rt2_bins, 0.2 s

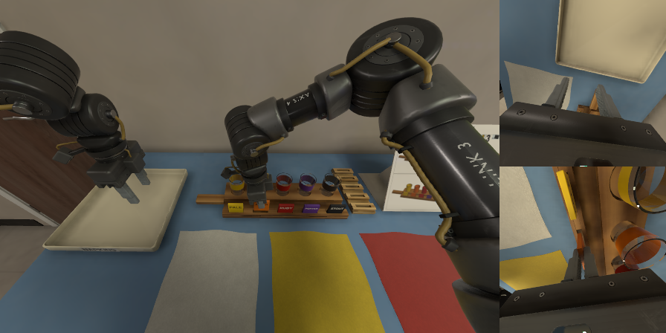R 448 -36 891, 0 -18 -98, 100 -1 0, 7. L 411 292 1001, 0 -1 -100, 100 -1 0, 51. Base. Head 0 43. Camera 133 0 1345, 73 0 -68, 0 -100 0

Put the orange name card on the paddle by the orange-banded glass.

0 128 129 125 129 127 128 244 128 128 128 128 128 128 136 128 128 128 128 128
